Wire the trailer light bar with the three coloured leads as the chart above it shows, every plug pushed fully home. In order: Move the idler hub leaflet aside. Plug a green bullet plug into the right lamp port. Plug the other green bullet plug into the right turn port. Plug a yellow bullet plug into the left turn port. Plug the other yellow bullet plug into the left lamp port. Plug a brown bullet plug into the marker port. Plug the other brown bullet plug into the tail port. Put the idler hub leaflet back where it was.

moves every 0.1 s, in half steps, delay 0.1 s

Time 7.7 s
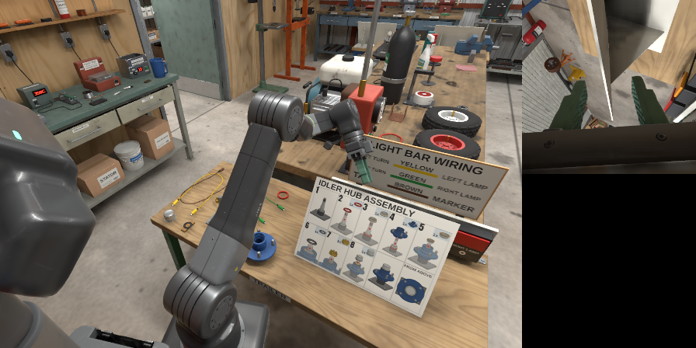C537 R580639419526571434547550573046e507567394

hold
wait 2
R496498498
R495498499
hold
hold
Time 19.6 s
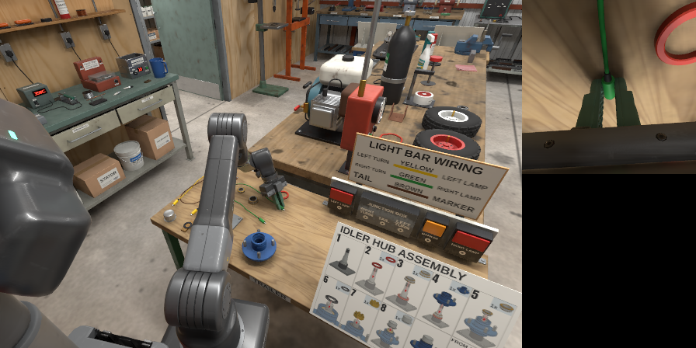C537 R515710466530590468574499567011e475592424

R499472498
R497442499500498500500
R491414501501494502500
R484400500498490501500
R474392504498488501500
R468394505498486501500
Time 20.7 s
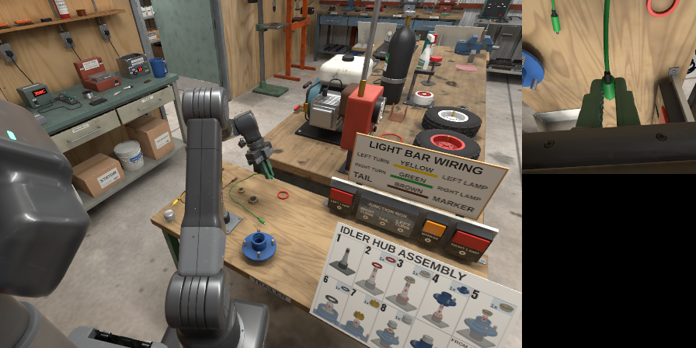C537 R502663468535590474558501581011e464564404

R472394496500480500500
R479394492498480501500
R486394488497480499500
R496392481497480499500
R506396475500478500500
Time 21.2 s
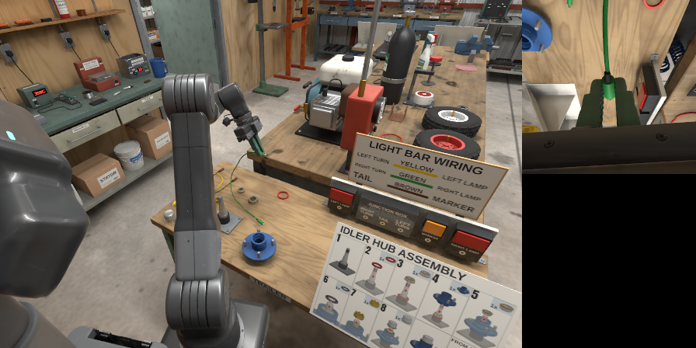C537 R496638467539590480543501590011e461555393

R530410464500476500500
R555428451498474501500
R576456443498472501500
R586480442500474500500
R591500441499476498500
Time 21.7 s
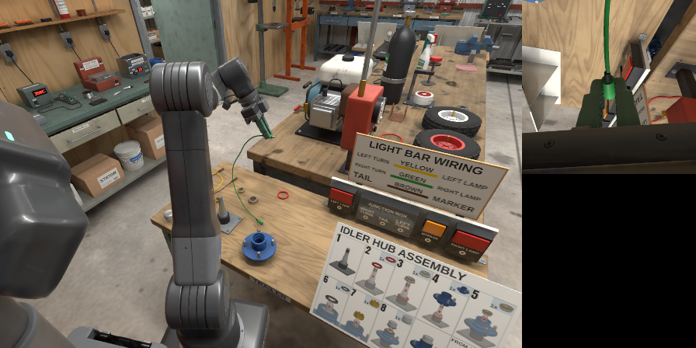C537 R508617455542590490518502598011e466543372

R592510443499478498500
R593518445499480498500
R591522446500482500500
R589526447500480500500
R589528447500480500500
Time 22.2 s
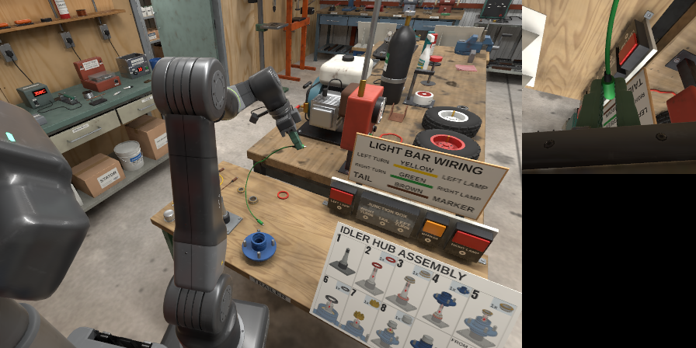C537 R531620443544590497501503600011e472540364

R589532447499480498500
R588534448499480498500
R586536449499480498500
R585540452500482500500
R585544452500482500500
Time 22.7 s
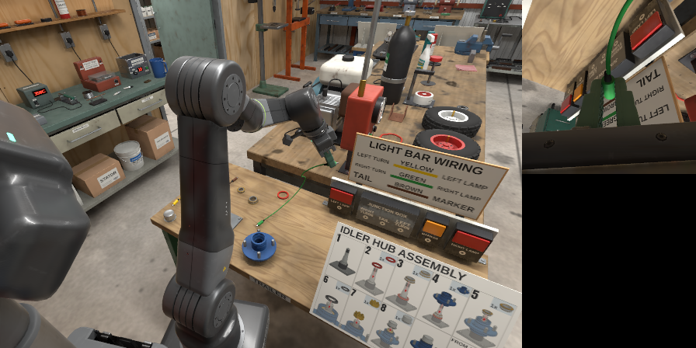C537 R555629429544590505482504598011e479539360

R585546452499480498500
R583546453499480498500
R580550455499482498500
R580550455499482498500
R580552455499480498500
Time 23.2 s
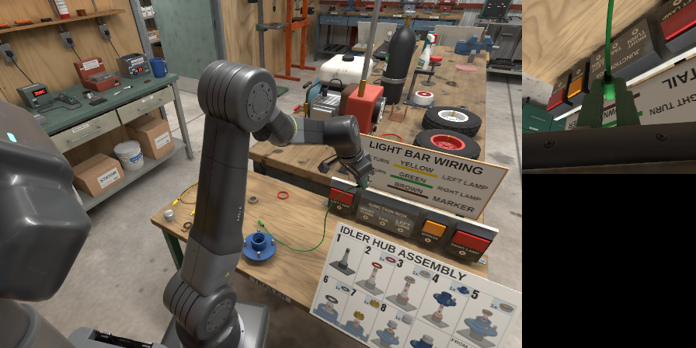C537 R579642417542590512465504593011e492542361

R580552455500480500500
R580552455500480500500
R579552453499480498500
R579552453499482498500
R578550456499482498500
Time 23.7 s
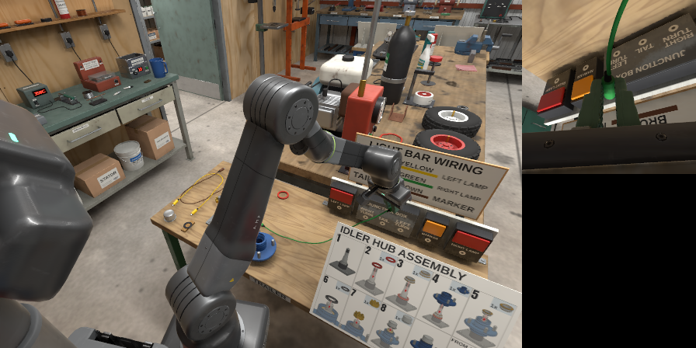C537 R603659404539590520446505584011e514552363

R578550456499480498500
R577552454499480498500
R579552453499480498500
R580550455499480498500
R578550456500480500500
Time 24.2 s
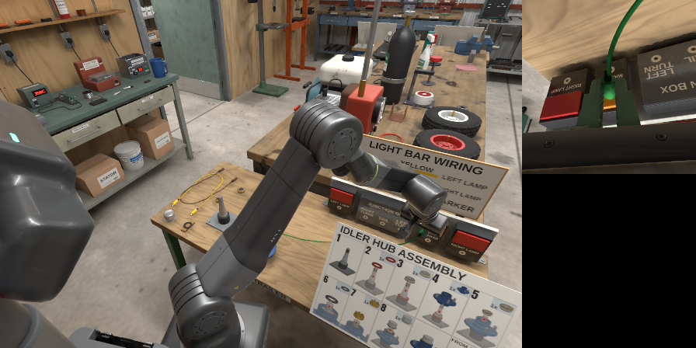C537 R623672393536590525433506574011e530563361

R577550457500482500500
R575550458501482497500
R572550464501482497500
R568552469499484498500
R562554479499486498500
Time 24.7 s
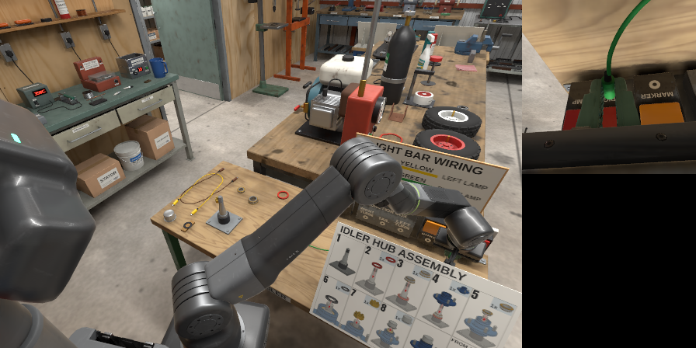C537 R644686382531590531421506561011e549581356

R555552491501488497500
R540546509502492499500
R524538521500496500500
R509522518
hold
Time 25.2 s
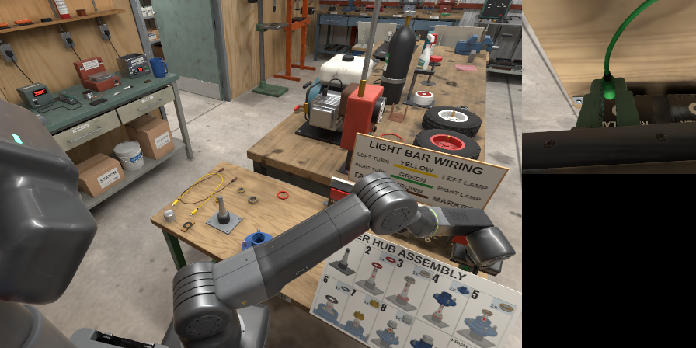C537 R657700382528590534416506554011e560600355

hold
hold
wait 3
R496498500
hold
hold
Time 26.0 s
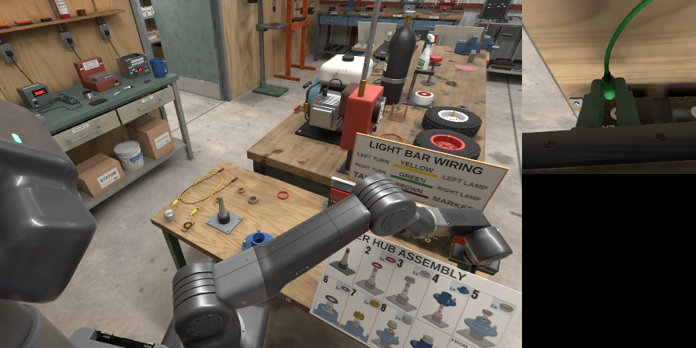C537 R658701383529590534416507554011e560601356

hold
R503496512
R506494522
R504496519
hold
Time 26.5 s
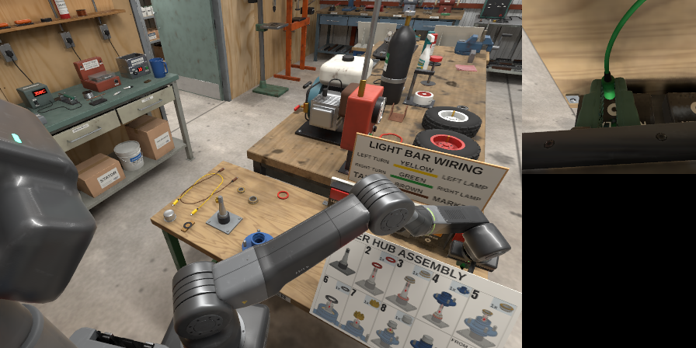C537 R659700386528590534416507554011e560603358

hold
hold
R505496513
R512494528
R512496528
R509498518
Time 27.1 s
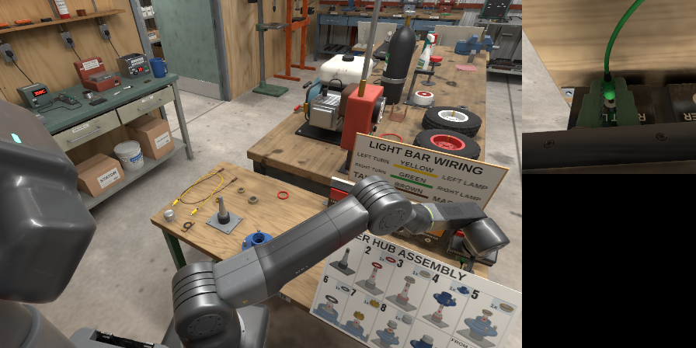C537 R660700390528590534416506554011e560605359

R508498514502500499500
R505500513
R508498514502500496500
R509498515
R508498514
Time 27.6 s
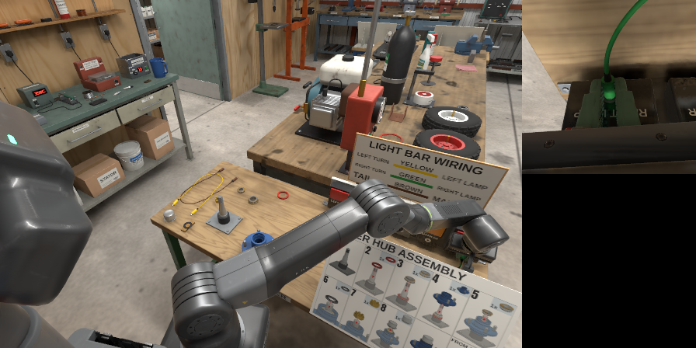C537 R662700393528590534416507554011e561609361

hold
hold
hold
R500496504
R498496501502500499500
R497496499
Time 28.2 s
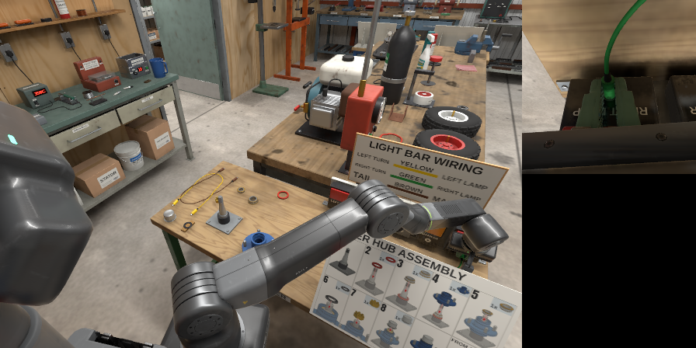C537 R663700394529589534416507554011e561609361

R496494498
hold
hold
R496494498500500500519
hold
hold
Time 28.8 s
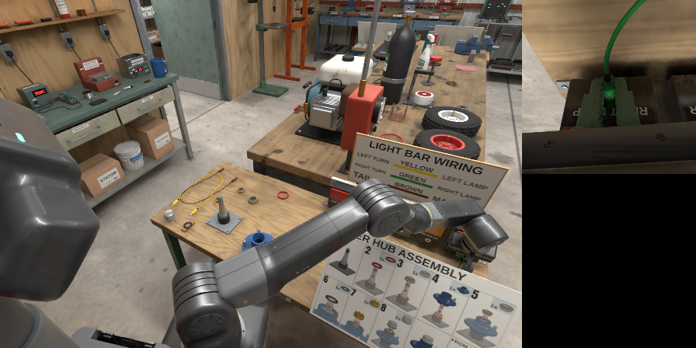C537 R663700394529589534416507554011e561609361

hold
R496498498
hold
hold
hold
